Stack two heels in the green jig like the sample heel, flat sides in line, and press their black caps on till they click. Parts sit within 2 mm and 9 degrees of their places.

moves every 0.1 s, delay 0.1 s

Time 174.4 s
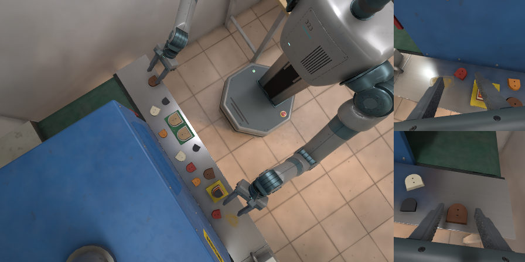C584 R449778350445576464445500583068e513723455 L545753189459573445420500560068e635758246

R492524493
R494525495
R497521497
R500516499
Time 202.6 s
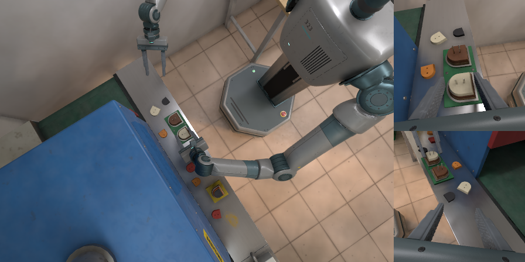C584 R456760346498573431400500503068e503697463 L488781277462572558584500554067e599740236

L502494499500499500500
L501485498500498500500
L496476501500494501500
L486470509501489501500
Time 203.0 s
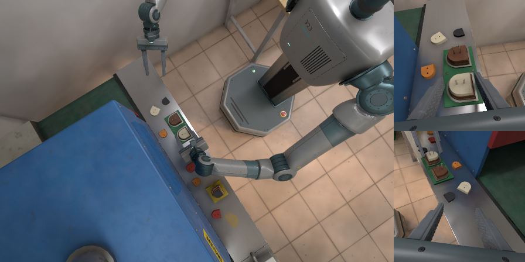C584 R456760346498573431400500503068e503697463 L488778277461572558583500556067e599739236

L475472520501484501500
L465477530502480501500
L458485538502479502500
L454493541502479502500
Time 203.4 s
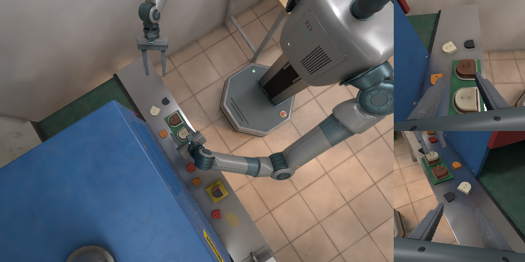C584 R456760346498573431400500503068e503697463 L479770284451571551572500570067e594740241

L453499541501479502500
L453505541501480502500
L456511538501482502500
L461515533500485502500
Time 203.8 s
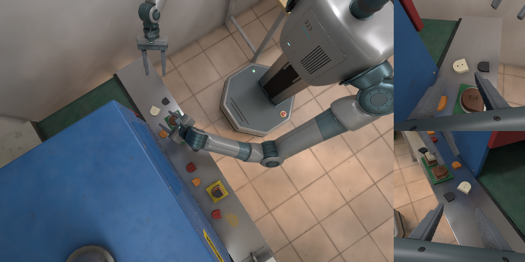C584 R456760346498573431400500503068e503697463 L463770297439569539554500584067e585743257

L470517524500489502500
L479517516
L488514509
hold
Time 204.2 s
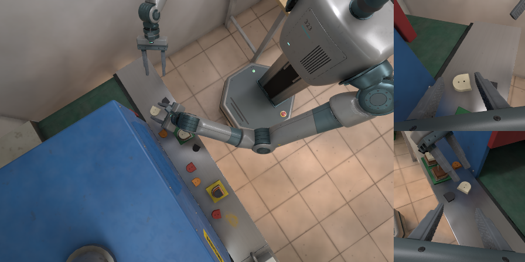C584 R456760346498573431400500503068e503697463 L453776305434568532543500590067e580743267

hold
hold
hold
L496508502
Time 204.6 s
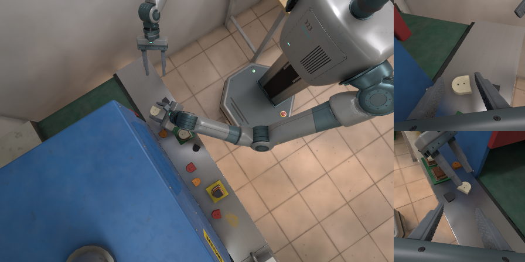C584 R456760346498573431400500503068e503697463 L452778306434568531543500590067e579743267

L491517504
L489524505
L491524504
L496520501
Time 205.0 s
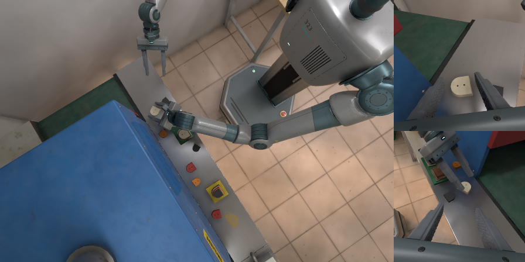C584 R456760346498573431400500503068e503697463 L449785308434568532543500590067e577742271

L499515500
hold
hold
hold
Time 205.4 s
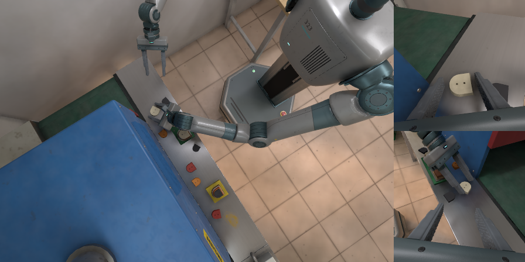C584 R456760346498573431400500503068e503697463 L448789308434568532543500590067e577743272

hold
L502499500500500500460
L502499500500500500460
L501499500500500500460
L501499500500500500490
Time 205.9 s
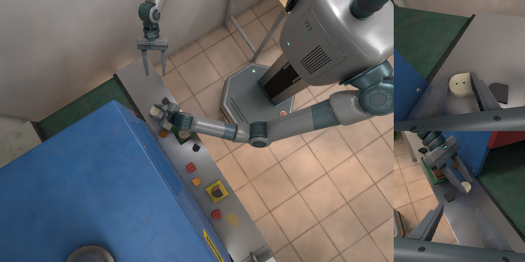C584 R456760346498573431400500503068e503697463 L448789308434568531543500590049e577743272

L501497499500500500490
L504489499500501500490
L507479497500504500500
L515467494500509500500
L524460490500515500500
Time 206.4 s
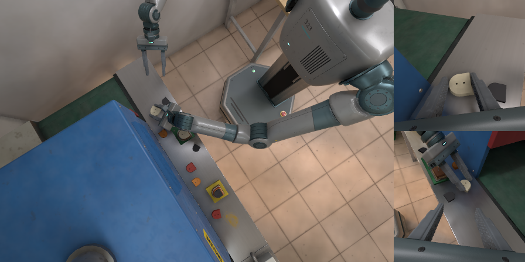C584 R456760346498573431400500503068e503697463 L450784307435568534546500589049e577742269

L534459486500520500500
L540462484501523500500
L544466483501524500500
L544472483501525500500
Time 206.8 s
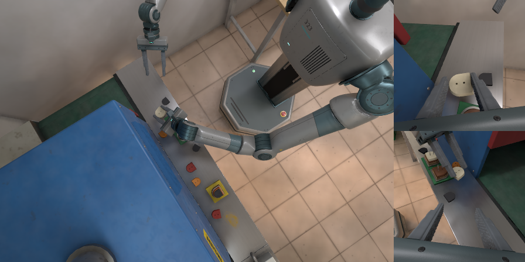C584 R456760346498573431400500503068e503697463 L461771302444568547565501576049e581739255

L542480485500523500500
L536488487500520500500
L528498490501515500500
L519505493501510499500
